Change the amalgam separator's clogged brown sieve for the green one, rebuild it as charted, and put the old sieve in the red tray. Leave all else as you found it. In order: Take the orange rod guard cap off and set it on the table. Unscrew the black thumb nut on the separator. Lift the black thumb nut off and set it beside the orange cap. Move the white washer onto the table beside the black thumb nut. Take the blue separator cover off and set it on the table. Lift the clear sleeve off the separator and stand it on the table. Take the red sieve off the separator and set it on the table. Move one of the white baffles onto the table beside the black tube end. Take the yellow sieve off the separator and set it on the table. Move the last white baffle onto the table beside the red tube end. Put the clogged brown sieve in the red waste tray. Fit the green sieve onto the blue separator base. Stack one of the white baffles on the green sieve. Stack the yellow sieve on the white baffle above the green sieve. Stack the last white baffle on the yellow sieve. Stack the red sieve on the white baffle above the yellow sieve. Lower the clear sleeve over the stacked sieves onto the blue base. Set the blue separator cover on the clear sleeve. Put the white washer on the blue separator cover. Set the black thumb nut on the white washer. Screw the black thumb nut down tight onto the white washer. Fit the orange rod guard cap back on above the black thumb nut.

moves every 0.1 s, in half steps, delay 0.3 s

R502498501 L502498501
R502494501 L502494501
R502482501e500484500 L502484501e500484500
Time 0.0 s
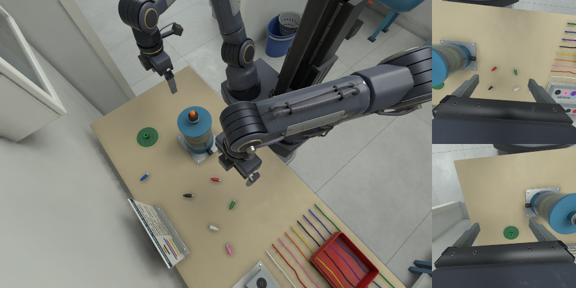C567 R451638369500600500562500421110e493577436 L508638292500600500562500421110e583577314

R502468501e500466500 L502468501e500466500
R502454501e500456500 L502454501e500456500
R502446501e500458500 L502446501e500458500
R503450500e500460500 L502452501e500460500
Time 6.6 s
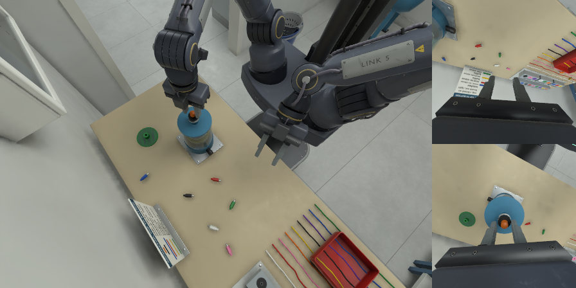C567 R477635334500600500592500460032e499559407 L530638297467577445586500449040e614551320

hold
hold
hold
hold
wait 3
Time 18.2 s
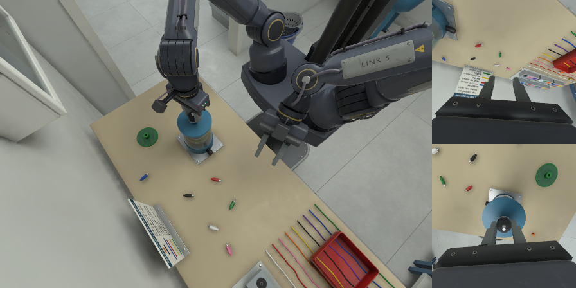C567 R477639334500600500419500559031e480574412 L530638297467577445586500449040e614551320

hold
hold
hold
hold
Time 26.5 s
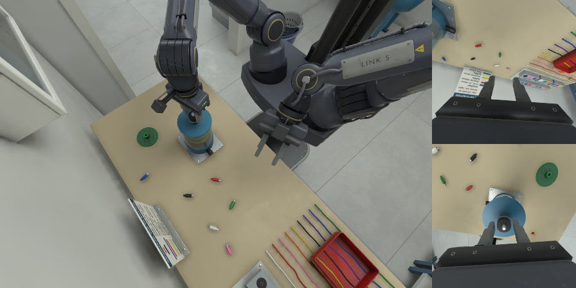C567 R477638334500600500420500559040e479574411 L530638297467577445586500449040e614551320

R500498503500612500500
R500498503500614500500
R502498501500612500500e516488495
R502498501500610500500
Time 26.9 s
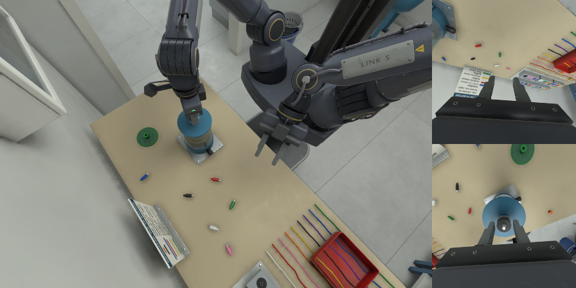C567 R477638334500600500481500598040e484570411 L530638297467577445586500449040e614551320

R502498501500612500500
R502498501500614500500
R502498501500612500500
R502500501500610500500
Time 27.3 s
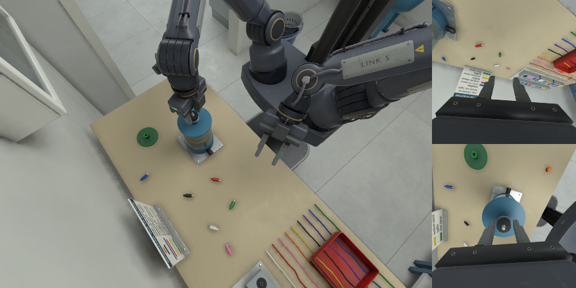C567 R477638334500600500560500580040e488567410 L530638297467577445586500449040e614551320

R502500501500610500500
R502498501500610500500
R500498503500612500500
R500498503500612500500
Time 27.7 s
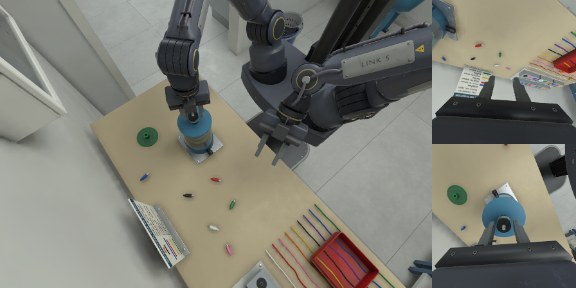C567 R477638334500600500600500509040e493563409 L530638297467577445586500449040e614551320

R502498501500612500500e513492492
R502498501500610500500
R500500503500612500500
R502498501500612500500
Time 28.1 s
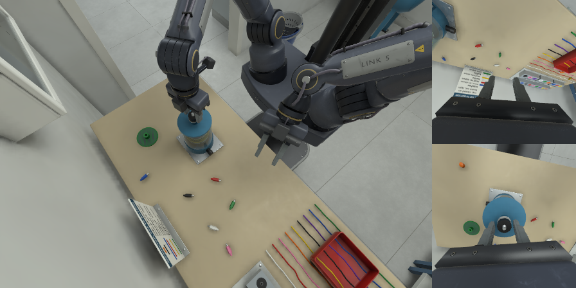C567 R477638334500600500580500440040e497560407 L530638297467577445586500449040e614551320

R502498501500610500500
R502498501500610500500
R502498501500610500500
R502498501500614500500
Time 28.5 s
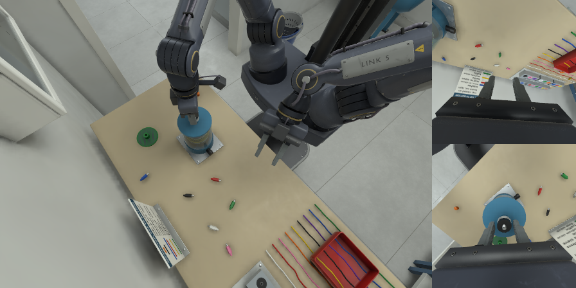C567 R477638334500600500498500400040e501558405 L530638297467577445586500449040e614550320

R500500503500610500500
R500500503502608501500
R502498501502610501500
R502498501499614502500e516496492
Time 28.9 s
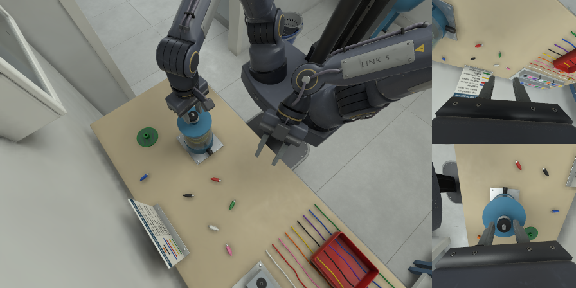C567 R477638334500600500424500434040e506557403 L530638297467577445586500449040e614550320

R502500501499588502500
R500500503500540500500
R502498501500510500500
hold
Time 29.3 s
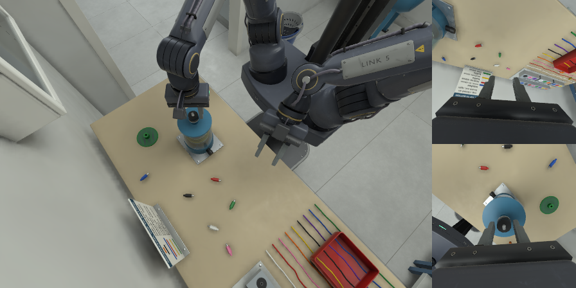C567 R477638334500600500400500509040e510556401 L530638297467577445586500449040e614551320

R502498501500500500460
hold
hold
hold
hold
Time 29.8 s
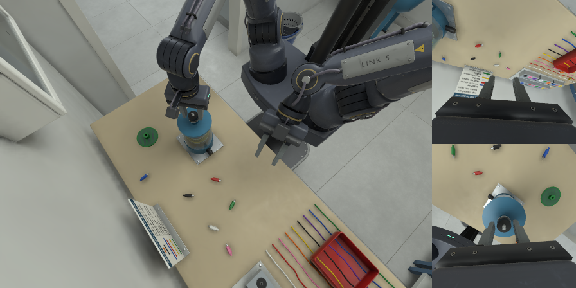C567 R477638334500600500402500520040e511555400 L530638297467577445586500449040e614551320

hold
R502500504500474500500
R502500504500430500500
R502500504500400500500
R502500504500390500500
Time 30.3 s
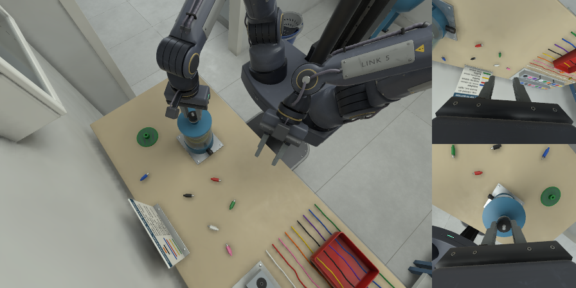C567 R477638334500600500402500520031e511555400 L530638297467577445586500449040e614551320

R500500503500390500500
R500500503500386500500
R500500503500388500500
R500500503500390500500
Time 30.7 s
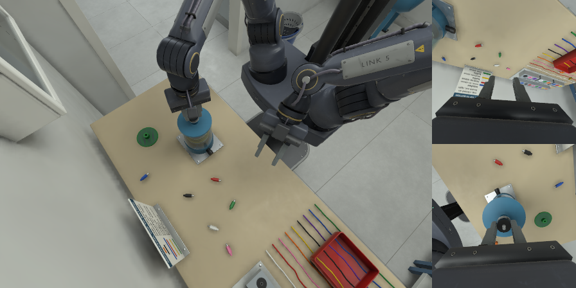C567 R477638334500600500410500457031e508556402 L530638297467577445586500449040e614551320

R500500503500388500500
R500500503500388500500
R500500503500388500500
R500500503500390500500
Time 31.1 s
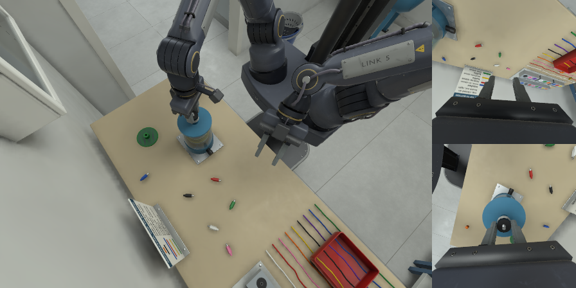C567 R477638334500600500462500408031e503558404 L530638297467577445586500449040e614551320

R502500501500388500500e473514510
R502500501500386500500
R502500501500386500500
R502500501500390500500
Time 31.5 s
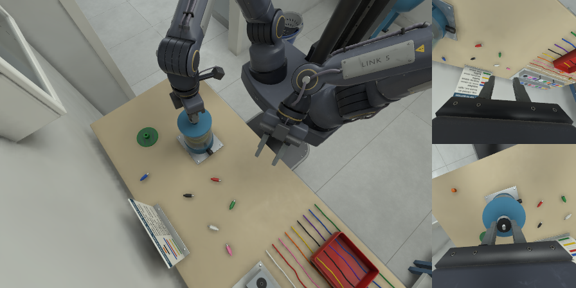C567 R477638334500600500543500410031e499559406 L530638297467577445586500449040e614551320

R502500501500388500500
R502500501500388500500
R502500501500388500500
R502500501500388500500
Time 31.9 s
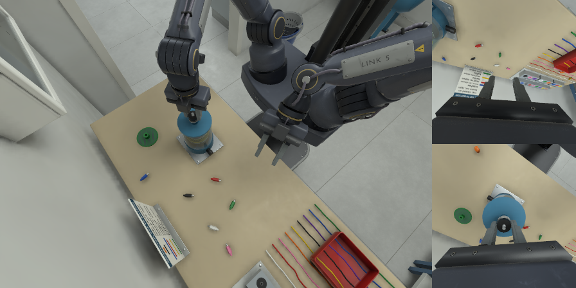C567 R477638334500600500598500481031e494562408 L530638297467577445586500449040e614551320

R502500501500390500500
R502500501500388500500e474520506
R502500501500386500500
R502500501500388500500
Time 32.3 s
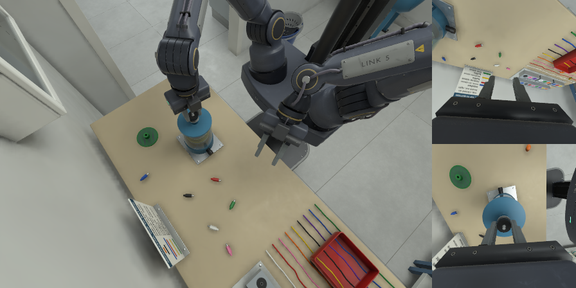C567 R477638334500600500580500560031e490565410 L530638297467577445586500449040e614551320

R503500502500388500500
R503500502500388500500
R503500502500388500500
R503500502500388500500
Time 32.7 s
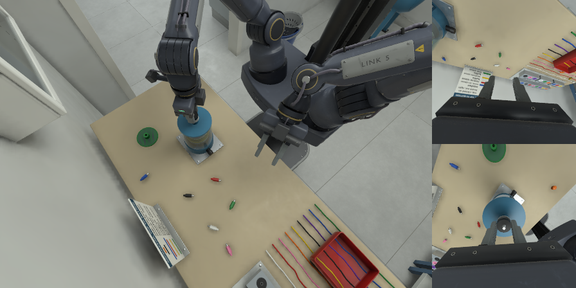C567 R477638334500600500509500600031e485569411 L530638297467577445586500449040e614551320

R503500502500412500500e479522502
R503500502500458500500
hold
hold
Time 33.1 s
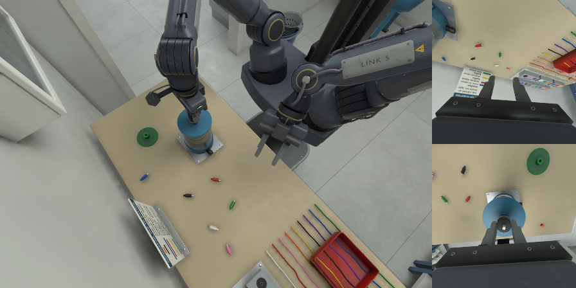C567 R477638334500600500432500573031e481572412 L530638297467577445586500449040e614551320

R503500502500500500510
hold
hold
hold
R499498502500508500500
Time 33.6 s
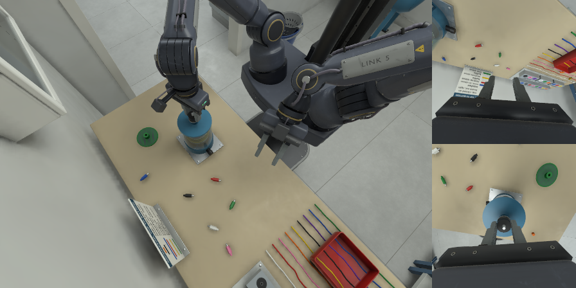C567 R477638334500600500419500559031e479574412 L530638297467577445586500449040e614551320

R500498500500546500500
R502498501500588500500
R502498501500608500500
R502498501500614500500
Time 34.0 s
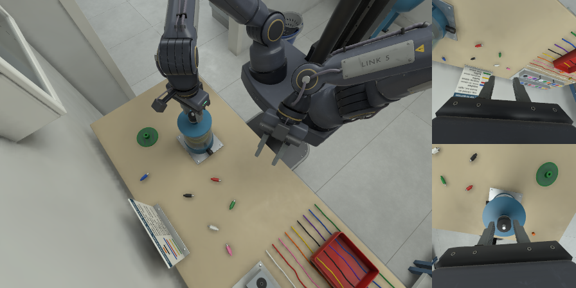C567 R477638334500600500420500560041e480574412 L530638297467577445586500449040e614551320

R502498501500612500500
R502498501500610500500
R502498501502612501500e516486495
R502498501502612501500
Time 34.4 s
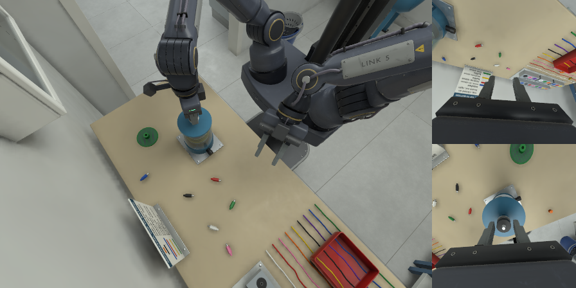C567 R477638334501600500472500596041e484570411 L530638297467577445586500449040e614551320

R502500501500610500500
R502498501500610500500
R502498501500612500500
R502498501500612500500
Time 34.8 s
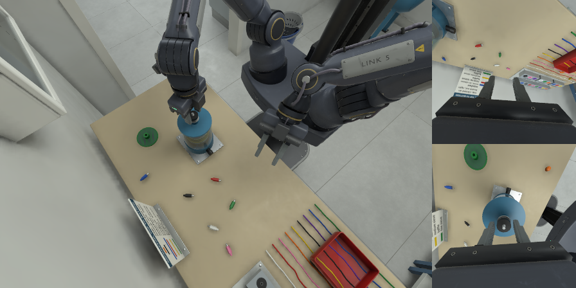C567 R477638334500600500552500585041e488566410 L530638297467577445586500449040e614550320

R502500504500612500500
R500498503500612500500
R502498501500612500500
R502498501500610500500e515494493
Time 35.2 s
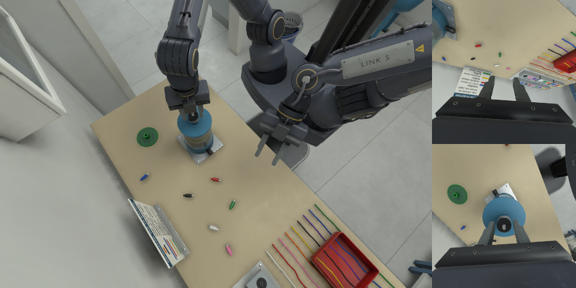C567 R477638334500600500600500509041e493563408 L530638297467577445586500449040e614550320

R502500501500614500500
R502500501500612500500
R502498501500610500500
R502498501502608501500
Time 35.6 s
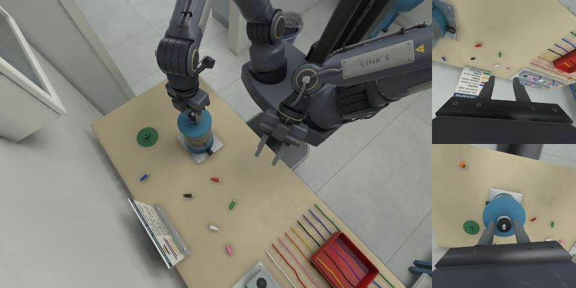C567 R477638334500600500580500440041e497560407 L530638297467577445586500449040e614551320

R502498501500612500500
R502498501499612502500
R500498503499614502500
R503498502500612500500
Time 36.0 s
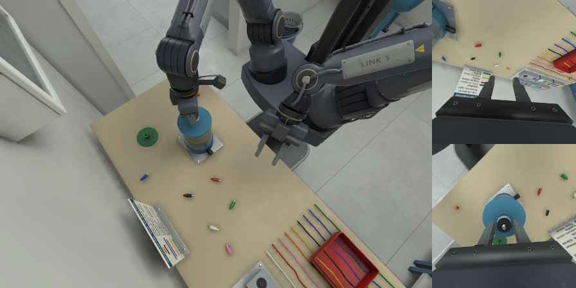C567 R477638334500600500499500400041e502558405 L530638297467577445586500449040e614551320

R503500502500612500500
R502500501500608500500e514496491
R500498503500612500500
R500498503500604500500
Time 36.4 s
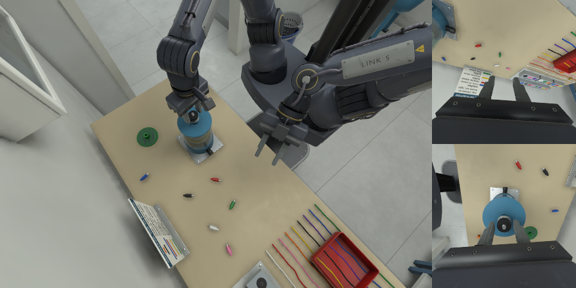C567 R477638334500600500424500435041e507557403 L530638297467577445586500449040e614551320

R502498501500566500500
hold
hold
R502500501500500500460
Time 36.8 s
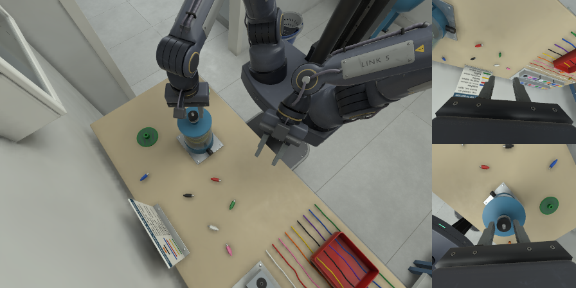C567 R477638334500600500400500508041e510555401 L530638297467577445586500449040e614551320

hold
hold
hold
hold
hold
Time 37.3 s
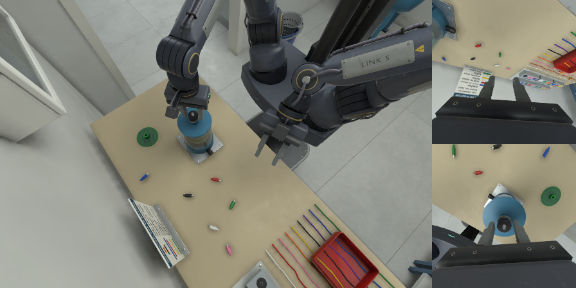C567 R477638334500600500402500520040e511555400 L530638297467577445586500449040e614551320

R502498501500492500500
R502498501500452500500
R502498501500412500500
R502498501500392500500
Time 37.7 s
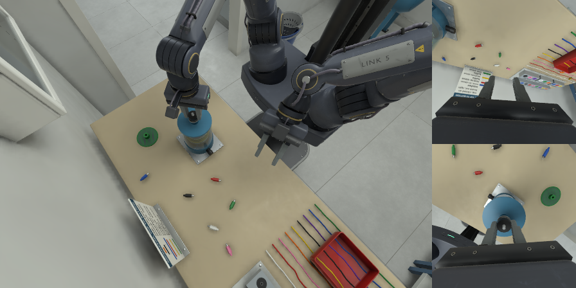C567 R477638334500600500402500519030e511555400 L530638297467577445586500449040e614551320

R502498501499388502500
R502498501498390499500
R502498501500388500500
R502498501500388500500
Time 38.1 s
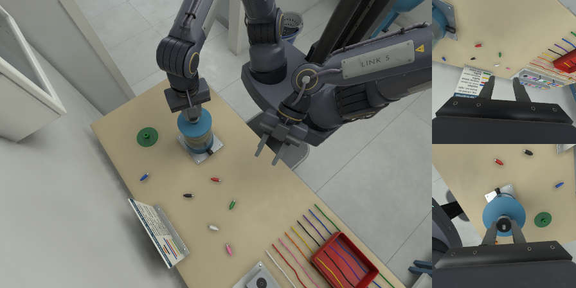C567 R477638334500600501410500456030e508556401 L530638297467577445586500449040e614551320

R502498501498390499500
R503498502498388499500e473510513
R503498502500388500500
R503498502500388500500
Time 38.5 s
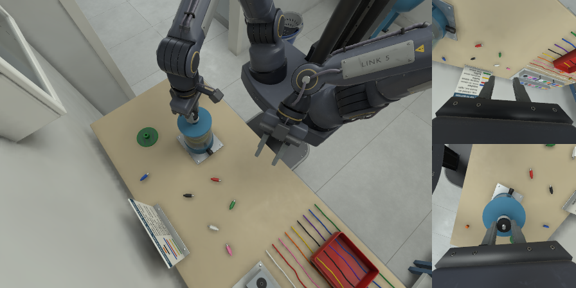C567 R477638334500600500472500404030e504557404 L530638297467577445586500449040e614551320

R503498502500388500500
R503498502500388500500
R503498502500388500500
R503498502501388498500
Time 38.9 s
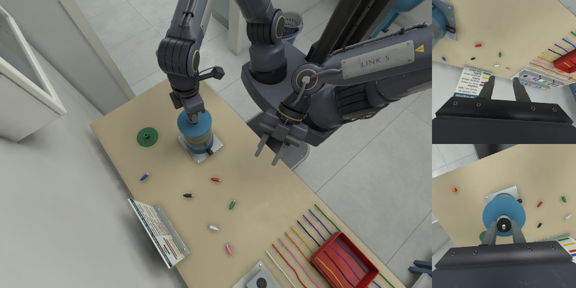C567 R477638334499600500552500415030e499559406 L529638297467577445586500449040e614551320

R503498502501388498500
R503498502500390500500
R503498502500388500500e472518507
R502498504501390498500
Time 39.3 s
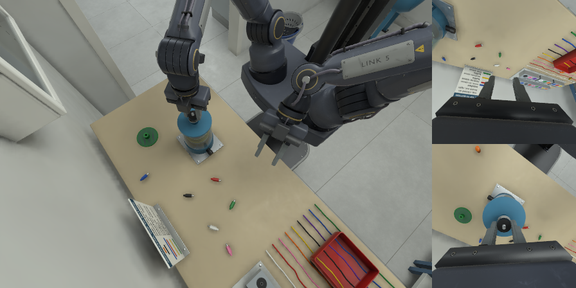C567 R477638334500600500596500472030e495561408 L530638297467577445586500449040e614551320

R500498503501386498500
R500498503500388500500
R502498501500390500500
R502498501500390500500
